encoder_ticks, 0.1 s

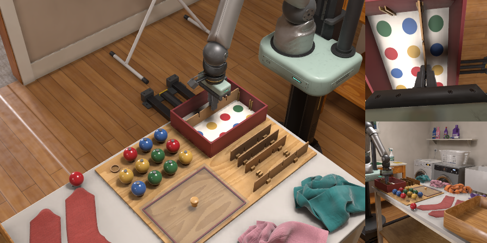R joints 12 29 19 120 -16 34 18, 474 29 67, 0 0 -100, 0 -100 0, 2. Torso joints 502. Base. Camera 1362 921 1275, -45 -53 -72, -76 65 -1
2181,2373,2259,3411,1867,2435,2252,2,502,0,0,2048

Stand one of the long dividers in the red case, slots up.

2175,2388,2251,3414,1858,2416,2259,0,502,0,0,2048
